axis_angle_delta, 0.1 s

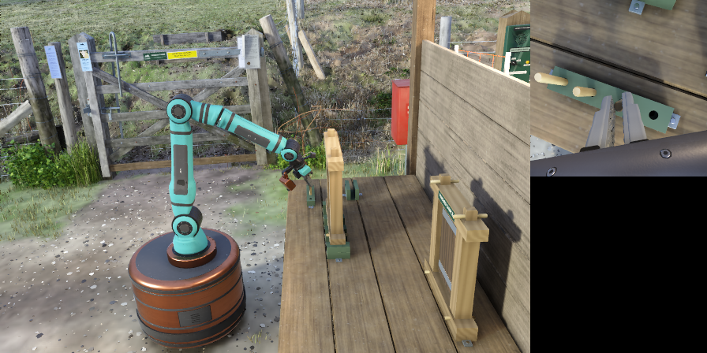R 603 345 92, 24 38 -89, 84 -53 0, 11. Base. Camera 1536 -1554 1011, -49 78 -38, 86 50 -8

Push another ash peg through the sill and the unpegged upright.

position: 0.0 0.0 2.3; rotation: 0.50 -0.81 -0.32 0.1; gripper: 0.0
